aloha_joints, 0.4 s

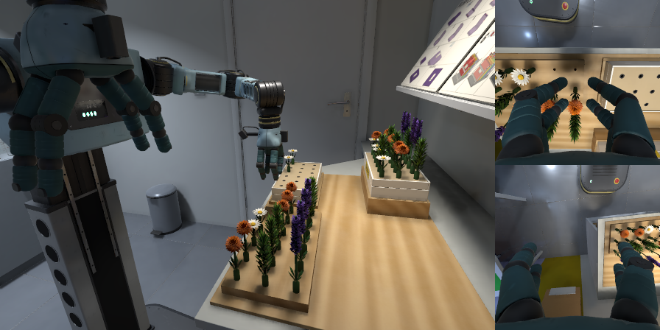R joints 138 55 -124 107 -64 90 135, 438 -251 346, 0 0 -100, 0 100 0, 112, tips 19 -66 131, 19 66 131, -19 66 131, -19 -66 131. L joints 74 59 -83 111 80 -87 -33, 441 238 153, 0 1 -100, -9 100 1, 28, tips 19 22 131, 19 -22 131, -19 -22 131, -19 22 131. Torso joints 728. Base. Camera 685 -422 413, -41 85 -32, 91 42 -6
[1.295, 1.034, -1.444, 1.944, 1.392, -1.522, -0.575, 0.25, 0.019, 0.022, 0.131, 0.019, -0.022, 0.131, -0.019, -0.022, 0.131, -0.019, 0.022, 0.131, 2.405, 0.955, -2.163, 1.875, -1.111, 1.564, 2.349, 1.00, 0.019, -0.066, 0.131, 0.019, 0.066, 0.131, -0.019, 0.066, 0.131, -0.019, -0.066, 0.131, 0.728, 0.000, 0.000, 0.000]

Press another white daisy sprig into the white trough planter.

[1.252, 0.708, -1.474, 1.825, 1.304, -1.521, -0.369, 0.25, 0.019, 0.022, 0.131, 0.019, -0.022, 0.131, -0.019, -0.022, 0.131, -0.019, 0.021, 0.131, 2.405, 0.956, -2.162, 1.876, -1.110, 1.564, 2.349, 1.00, 0.019, -0.066, 0.131, 0.019, 0.066, 0.131, -0.019, 0.066, 0.131, -0.019, -0.066, 0.131, 0.728, 0.000, 0.000, 0.000]
